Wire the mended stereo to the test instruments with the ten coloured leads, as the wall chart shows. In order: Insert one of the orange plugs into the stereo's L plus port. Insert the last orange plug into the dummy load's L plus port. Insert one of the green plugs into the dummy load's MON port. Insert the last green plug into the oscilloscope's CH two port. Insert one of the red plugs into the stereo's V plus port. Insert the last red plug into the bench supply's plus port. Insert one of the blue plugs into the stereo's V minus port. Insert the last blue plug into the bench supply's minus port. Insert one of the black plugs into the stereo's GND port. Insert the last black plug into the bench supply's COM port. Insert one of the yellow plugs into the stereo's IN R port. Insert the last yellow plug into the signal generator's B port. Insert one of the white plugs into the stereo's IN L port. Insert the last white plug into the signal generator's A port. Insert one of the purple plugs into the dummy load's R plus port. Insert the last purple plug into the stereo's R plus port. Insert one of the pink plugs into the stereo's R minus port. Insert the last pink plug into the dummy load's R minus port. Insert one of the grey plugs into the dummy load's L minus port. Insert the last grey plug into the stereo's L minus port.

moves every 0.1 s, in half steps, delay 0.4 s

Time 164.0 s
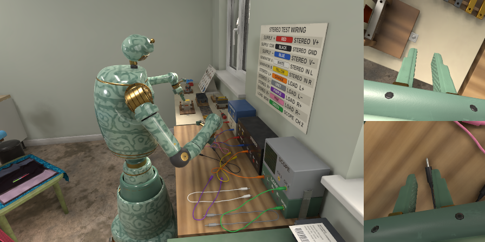C524 R517666518466591522555500584023e489634453 L497639672540591510525500403023e404594658

R500518507500510500500
R501534512500518500500
R500536510
R500530503
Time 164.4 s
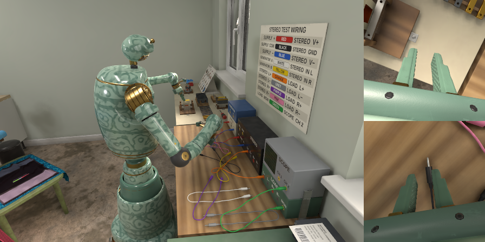C524 R517667518465591521552500586023e490634453 L497639672540591510525500403023e404594658

R500518500
hold
R500500500500502497477
hold
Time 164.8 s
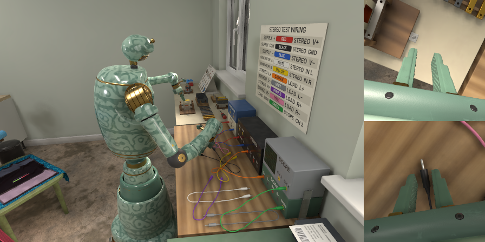C524 R517674520466591524558500581023e485637456 L497639672540591510525500403023e404594658

R500500500500500500500
hold
hold
hold
